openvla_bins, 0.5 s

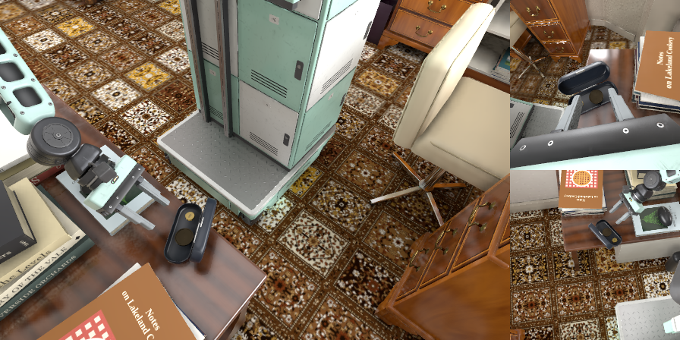R -208 89 614, 67 62 41, -36 75 -55, 49. Camera 674, 3 -58 -81

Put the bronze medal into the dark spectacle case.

126 125 125 128 128 128 113
